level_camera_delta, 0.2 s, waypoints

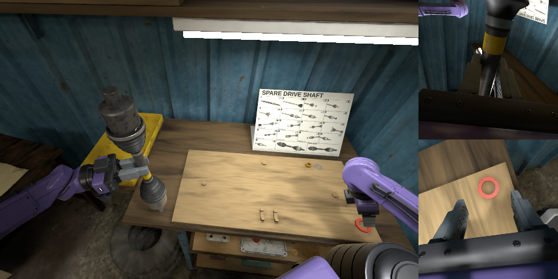R 518 609 268, 49 86 -14, -26 0 -97, 68. L -184 425 320, 97 -1 25, -25 -1 97, 25. Base. Head -23 45. Camera 714, 0 71 71, 100 0 0

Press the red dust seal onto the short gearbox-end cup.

R507515498500501499500 L500499500500500500490 B500500500 E500500
